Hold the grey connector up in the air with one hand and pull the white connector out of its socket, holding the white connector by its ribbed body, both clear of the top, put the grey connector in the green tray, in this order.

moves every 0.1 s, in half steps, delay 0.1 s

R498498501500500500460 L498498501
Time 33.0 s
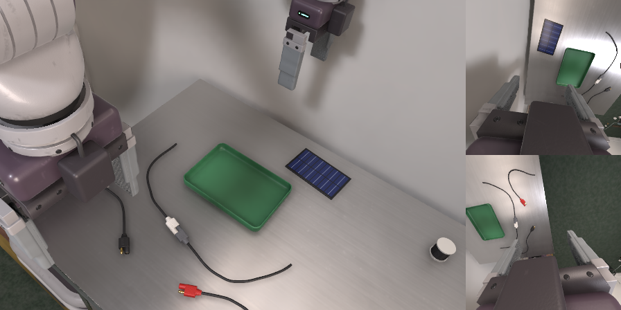C549 R471587302499600501440500420094e430483334 L537595381500600499440499420094e494491410

R499502506499500498460
R503510513497502497460
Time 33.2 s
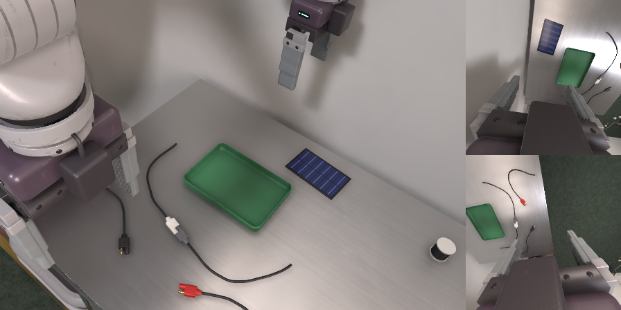C549 R471587302500600500440500420064e430483334 L537595381500600499440499420094e494491410

R510524525495504494478
R516538538492506491500
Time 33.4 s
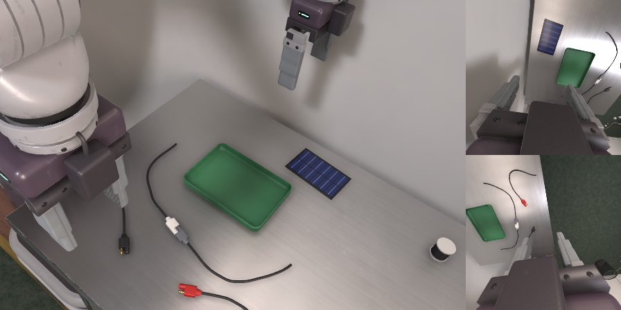C549 R472589304501600499439500421042e430483335 L537595381500600499440499420094e494491410

R521552553490508488500
R526562562486510486500
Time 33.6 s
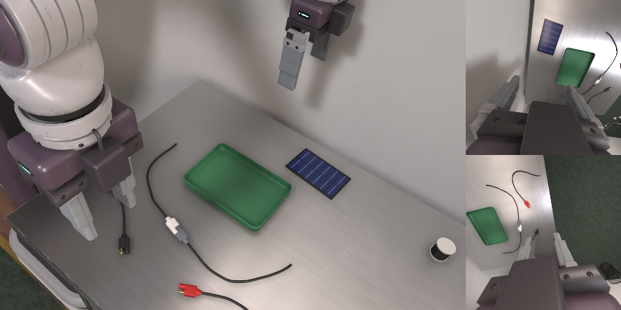C549 R474594309504600496437499423042e432484336 L537595381500600499440499420094e494491410

R528566565484512484500
R528566568486510483500
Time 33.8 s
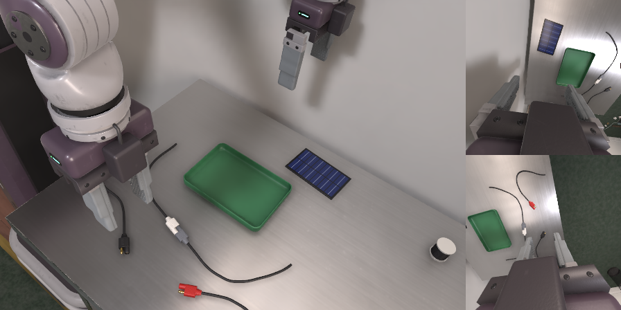C549 R477602315509599489433498425042e435487340 L537595381500600499440499420094e494491410

R529566569487510485500
R529568569489510483500
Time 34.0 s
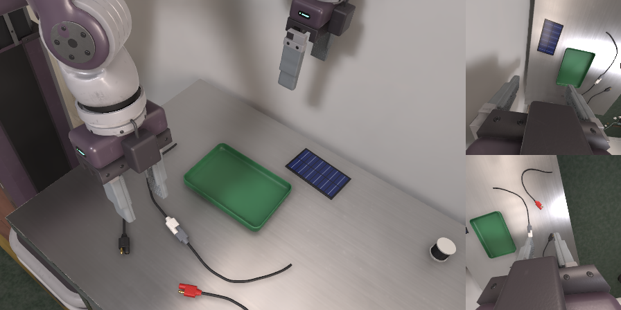C549 R480609323514598483431498428042e439491344 L537595381500600499440499420094e494491410

R526568559489508483500
R520568546488508486500
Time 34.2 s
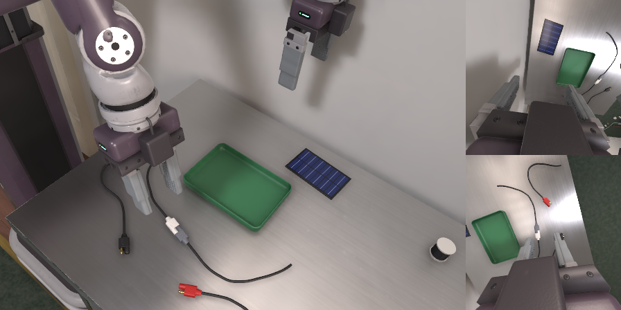C549 R485619331520595477427499431042e440504354 L537595381499600499440499420094e494491410

R513562528490508488500
R509554511494504489500
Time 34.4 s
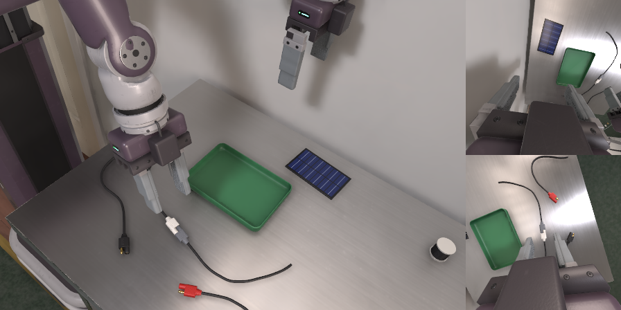C549 R486625334522594473425499433042e439509356 L537595381500600499440499420094e494491410

R504542502496502493500
R502526499
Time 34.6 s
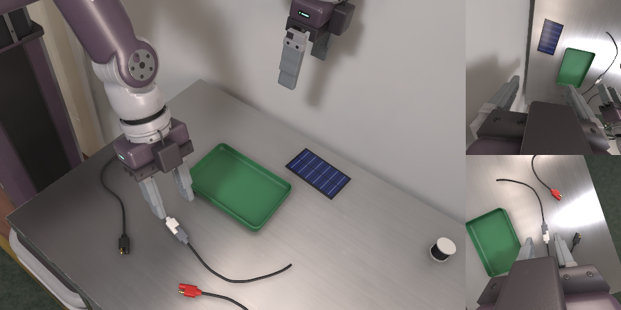C549 R487631335524593471424499434042e437516359 L537595381500600499440499420094e494491410

R500512497
R499502498499500498500
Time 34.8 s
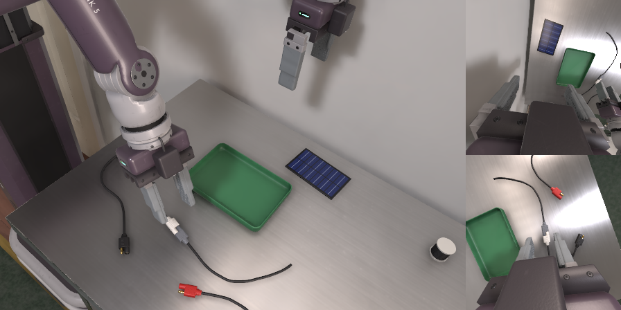C549 R487633335525592471424500435042e437520359 L537595381500600499440499420094e494491410

hold
hold
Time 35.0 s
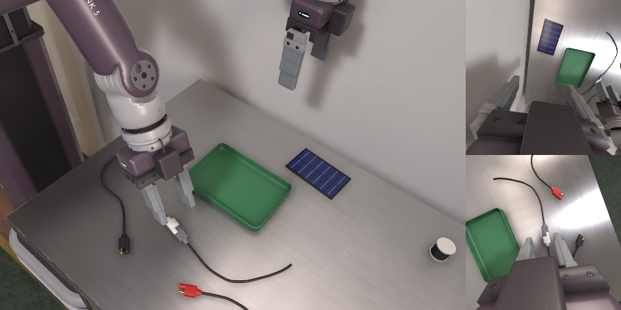C549 R487633334525592470424500435042e437521359 L537595381500600499440499420094e494491410

hold
hold
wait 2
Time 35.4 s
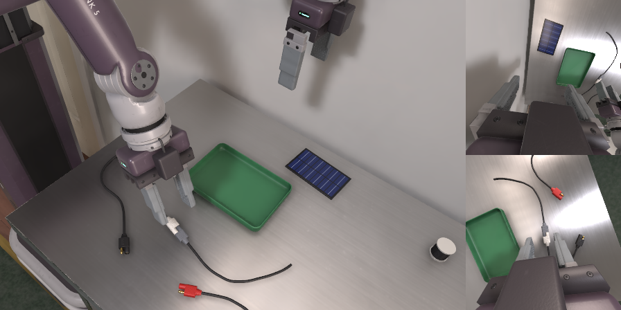C549 R487633334525592470424500435042e437521359 L537595381500600499440499420094e494491410

hold
R494506499
R493516498500502500500
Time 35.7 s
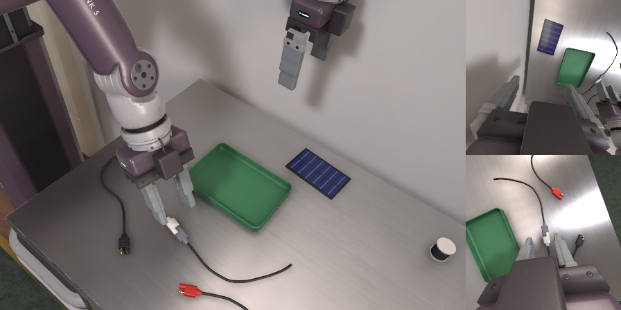C549 R487634334525592470424500435042e437521359 L537595381500600499440499420094e494491410

R495528497
R495536497499502498500
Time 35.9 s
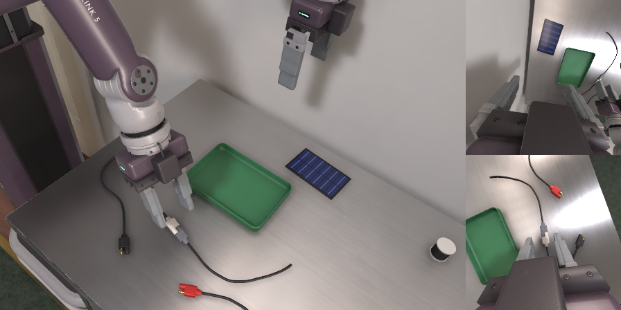C549 R487636334525592470424500435042e437523359 L537595381500600499440499420094e494491410

R496534498499502498500
R496526498502502499500
